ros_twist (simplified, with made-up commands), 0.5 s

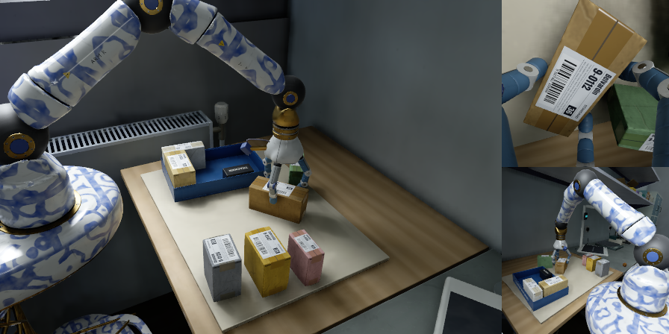R 569 -170 71, 0 0 -100, 89 45 0, 75, tips 0 -50 147, 37 22 147, -37 22 147. Base. Camera 6 -757 636, 53 66 -53, 79 -61 2

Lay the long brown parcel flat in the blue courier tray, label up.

twist: {linear: {x: 0.000, y: 0.006, z: 0.059}, angular: {x: 0.00, y: 0.00, z: -0.04}}
gripper: {position: 0.048}
thumb: {thumb_x: 0.000, thumb_y: 0.022, thumb_z: -0.003}
index: {index_x: -0.026, index_y: -0.016, index_z: -0.007}
middle: {middle_x: 0.027, middle_y: -0.016, middle_z: -0.007}
cmd_vel: {linear: {x: 0.000, y: 0.000}, angular: {z: 0.000}}
